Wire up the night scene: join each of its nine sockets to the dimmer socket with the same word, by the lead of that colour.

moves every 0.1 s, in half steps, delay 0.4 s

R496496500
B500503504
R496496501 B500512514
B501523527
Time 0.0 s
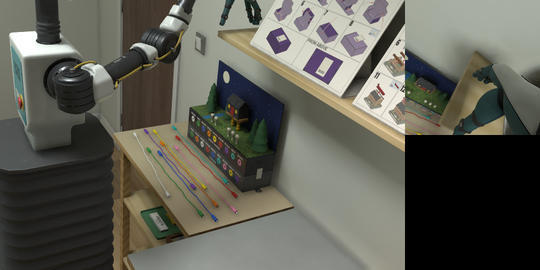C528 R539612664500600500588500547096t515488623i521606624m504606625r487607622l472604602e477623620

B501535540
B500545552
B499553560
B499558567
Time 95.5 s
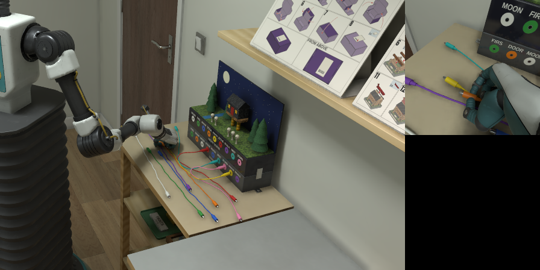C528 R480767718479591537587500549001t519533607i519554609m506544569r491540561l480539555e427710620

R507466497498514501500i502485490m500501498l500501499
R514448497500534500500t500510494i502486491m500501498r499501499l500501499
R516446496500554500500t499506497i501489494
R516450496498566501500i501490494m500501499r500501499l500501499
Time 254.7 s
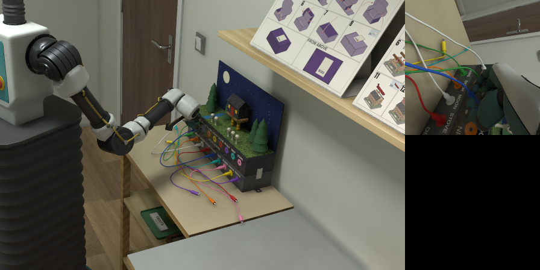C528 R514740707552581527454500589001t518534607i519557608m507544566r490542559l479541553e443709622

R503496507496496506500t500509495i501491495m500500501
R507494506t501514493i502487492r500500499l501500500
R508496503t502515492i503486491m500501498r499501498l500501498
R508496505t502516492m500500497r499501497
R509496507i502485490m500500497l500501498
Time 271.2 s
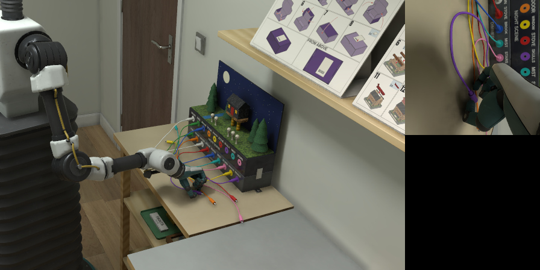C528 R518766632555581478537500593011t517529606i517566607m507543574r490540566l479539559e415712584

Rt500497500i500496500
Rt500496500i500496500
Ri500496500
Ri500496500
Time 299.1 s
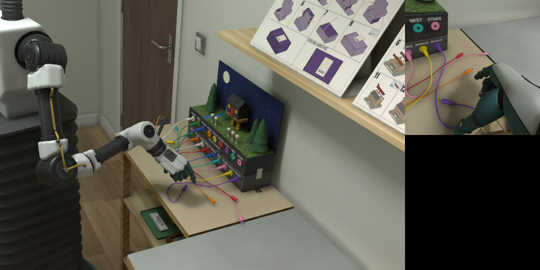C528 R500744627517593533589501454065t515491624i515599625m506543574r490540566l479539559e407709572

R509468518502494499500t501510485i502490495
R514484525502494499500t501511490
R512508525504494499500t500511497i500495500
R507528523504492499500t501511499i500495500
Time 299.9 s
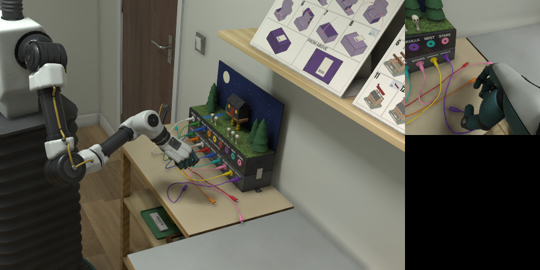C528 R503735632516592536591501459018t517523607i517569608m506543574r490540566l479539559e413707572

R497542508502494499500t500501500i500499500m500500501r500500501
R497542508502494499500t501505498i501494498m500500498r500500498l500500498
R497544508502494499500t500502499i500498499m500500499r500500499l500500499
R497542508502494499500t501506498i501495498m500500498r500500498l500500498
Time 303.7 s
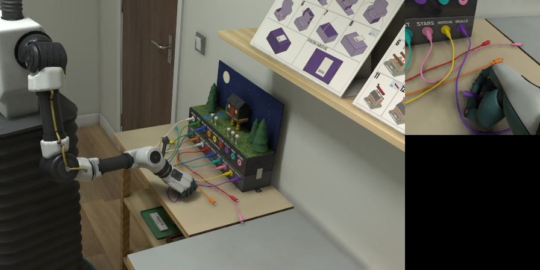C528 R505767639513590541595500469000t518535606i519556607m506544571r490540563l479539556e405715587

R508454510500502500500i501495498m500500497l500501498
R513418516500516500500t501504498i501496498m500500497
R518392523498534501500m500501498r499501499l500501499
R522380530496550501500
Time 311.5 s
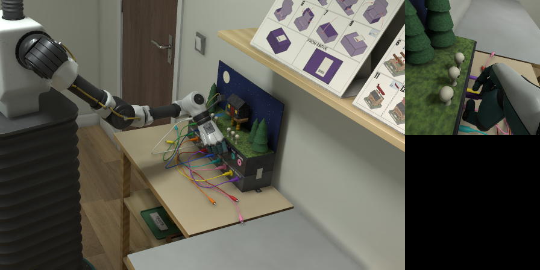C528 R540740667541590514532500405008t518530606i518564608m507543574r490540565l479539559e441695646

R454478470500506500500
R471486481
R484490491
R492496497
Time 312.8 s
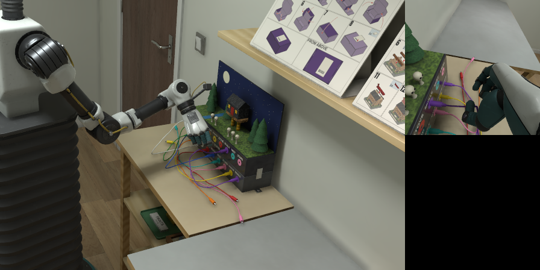C528 R524726657542590512527500404011t518528606i518565608m507543574r490540566l479539560e430706638

B498502564
B499501556
B499501542
B500500526
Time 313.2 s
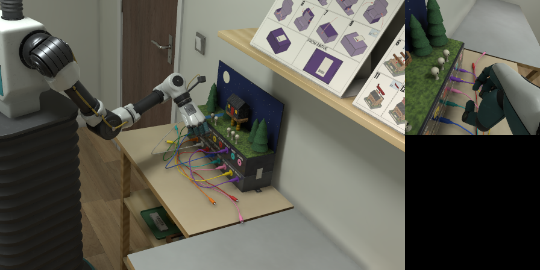C528 R520726679540590518539501408011t518528606i518565608m507543574r490540566l479539560e430706648

hold
hold
R497496499
hold
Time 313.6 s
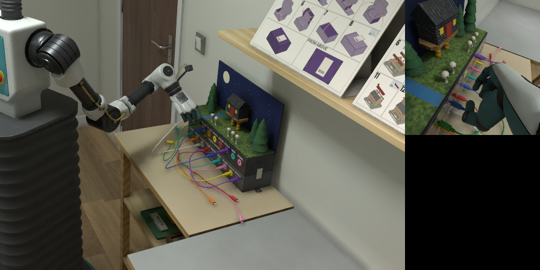C528 R512726705536590524554500416011t518528606i518565608m507543574r490540566l479539560e427706659

hold
hold
hold
R503516501499508498500
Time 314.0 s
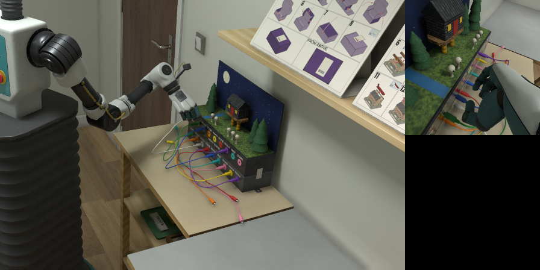C528 R511726707536590524555500417011t518528606i518565608m507543574r490540566l479539560e427706660

R507536502501514497500
R507542502501516497500
R506532498502512499500
R501514497
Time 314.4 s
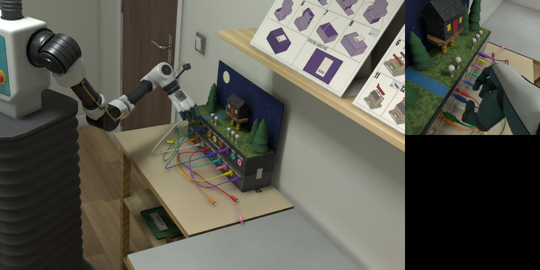C528 R511726707536590524555500416011t518528606i518565608m507543574r490540566l479539560e427706660

R499504498500502500500
hold
hold
hold
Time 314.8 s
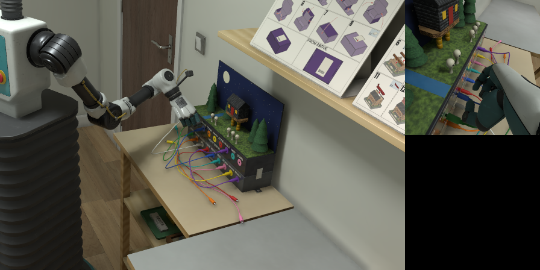C528 R513734707539590521547500412011t518528606i518565608m507543574r490540566l479539560e428705661

R510516503501504497500
R521534505502506495500
R519538505502504495500
R509528501
R500512500
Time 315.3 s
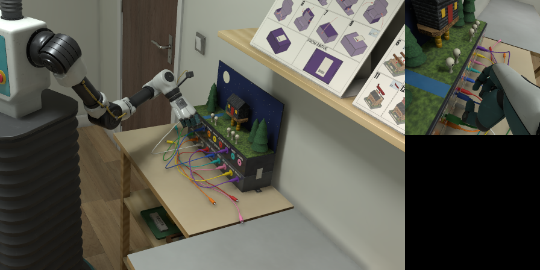C528 R513734707539590521547500411011t518528606i518565608m507543574r490540566l479539560e428705661

hold
Rt499500500
Rt499505500i500495500
hold
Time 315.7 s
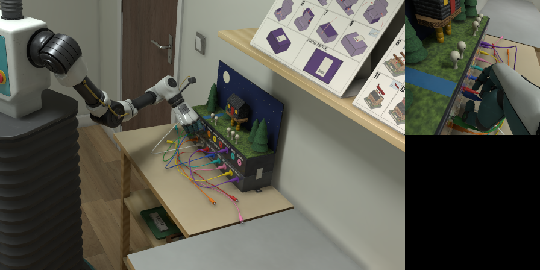C528 R516741708542588521544500410011t518528606i518565608m507543574r490540566l479539560e430704662

Rt500504500i501495500
R497496499i500495500
Rt500501500i500495500
Rt500502500i501495500
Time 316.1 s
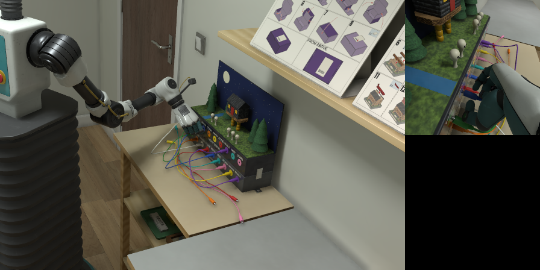C528 R516742708542588521544500410009t518529606i518564608m507543574r490540566l479539560e430704662

Rt501503498i501495497
Rt502515491i503485490m500500498r500500498l500500498
Rt504525482i506477481m500500497r500500497
Rt504527480i506476479m500500497l501500497
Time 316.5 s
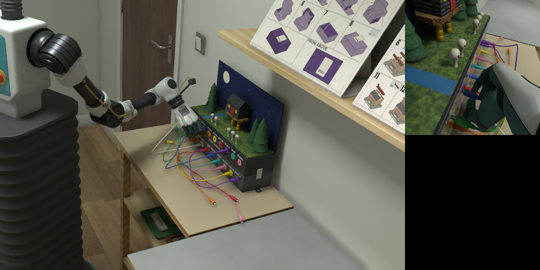C528 R516742708542588521544500410002t517533607i518558608m507543574r490540566l479539560e430704662

Rt504527481i506474479m500500497r500500497
Rt504527481m500500497r500500497l501500498
Rm500500497l500500498
Rm500500497r499500497l500500498
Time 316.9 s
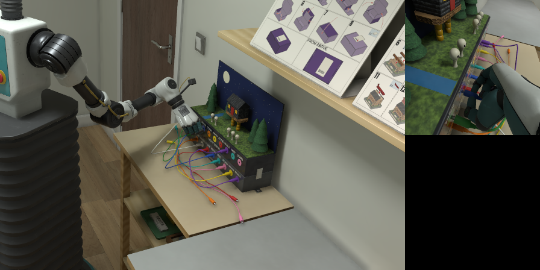C528 R516742708542588521544500410000t518536605i519556607m507543572r490540564l479539558e430704662

hold
Rm500500497r500501497l500501498
hold
R502494499499498503500
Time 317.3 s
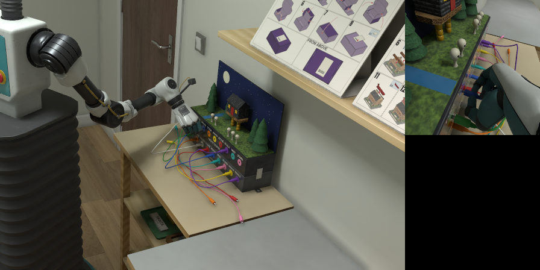C528 R516742708542588521544500410000t518537605i519556607m507543568r491540561l479540555e430704662

R505494502499496503500m500501498r499501499l500501498
R508492505
R509492507
R511492511i507473478m500501499r500501499
R511492511
R513492510
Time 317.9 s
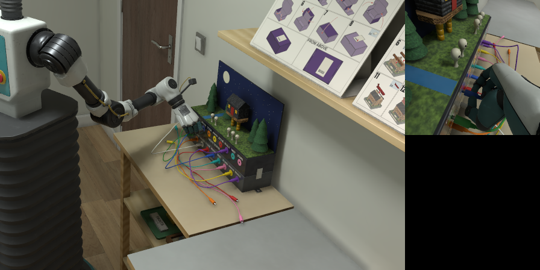C528 R517742708541589521545500411000t517537605i519556607m507544564r490541557l479541552e431704662

hold
R511494511
hold
hold
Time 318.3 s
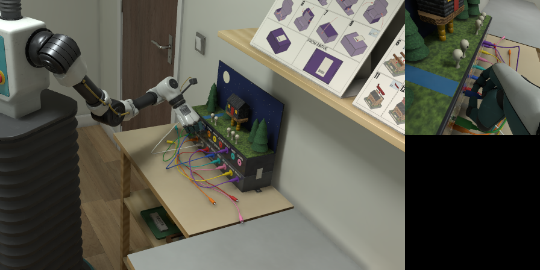C528 R517742708540589521545500411000t516537605i519557607m507545563r490542556l478541551e431703663

R504492511500506500500
R500490511499514503500
R503492514499512503500
R508492514
R509492513
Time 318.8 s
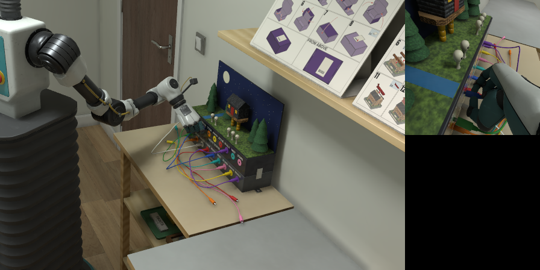C528 R518742708541589521545500411000t515537605i519557607m507545562r490542556l478541551e432702663

hold
R508492510
hold
hold
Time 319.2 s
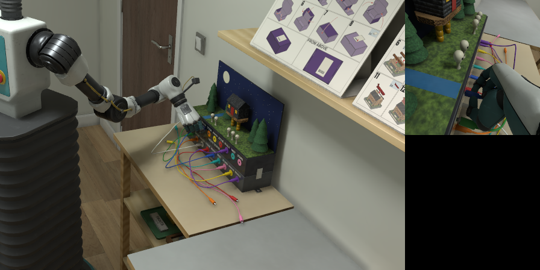C528 R518742709541590517539500408000t516537605i519557607m507545562r490542556l478541551e433700666

R501494504500500500500
R496496500t506520487i505478485
R496496500t502508496i502491496
R496496500t499499499i500501500
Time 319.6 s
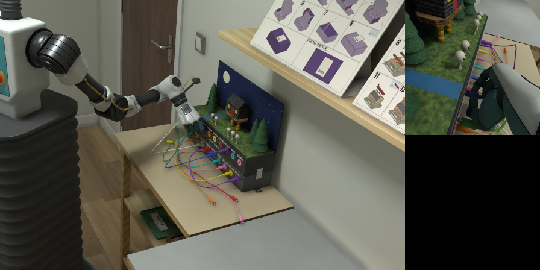C528 R518742709540590517539500408000t515538605i519557607m507545562r490542556l478541551e434699667

Rt499497500i499503500
Rt499495501i499504499
Rt501495501i499505500m500499505r500500503l500500503
Rt502495501m500498507r500499504l500499503
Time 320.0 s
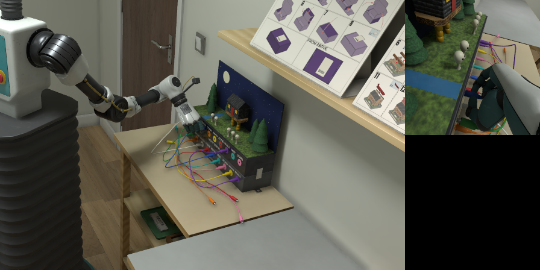C528 R518741708540590517539500408000t516536605i519557608m507545562r490542556l478541551e433700666

Rt503496501m500499508r500500505l501498506
R496494500t501499500m500500506r500499505l500499503
R492482497t500501500m500500504r500500503l500500503
R483466496500498500500t500499500i500502500r500500502l500500502
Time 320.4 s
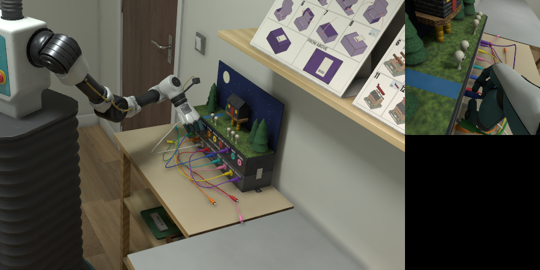C528 R518742708540590517539500408007t516531606i518562608m507544565r490542558l478541552e433700666

R470448501501494497500m499500502r500500502
R457442510501490497500
R456462525499490498500m500500501l501500501
R462490536500492500500r500499501
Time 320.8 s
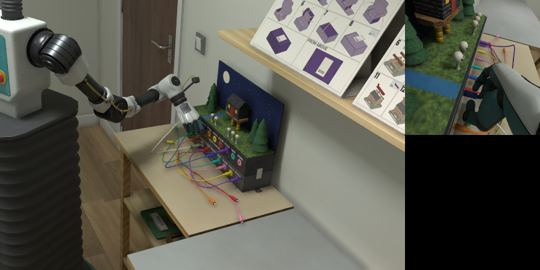C528 R517740708540590517539500408009t517530606i518564608m507543573r490541563l478540557e433700666

R475510535500494500500
R483512524r500499501l500499501
R492506512
hold
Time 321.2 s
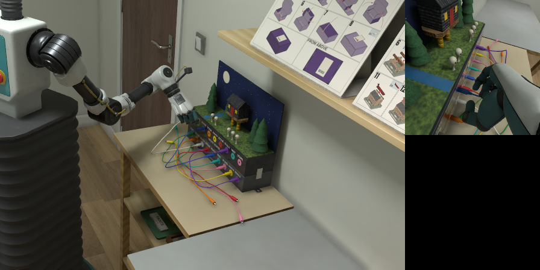C528 R510732712540589520544500410011t518528606i518566608m506543574r490541565l479540559e428703665

hold
hold
R483492485500494500500
R469490469500484500500
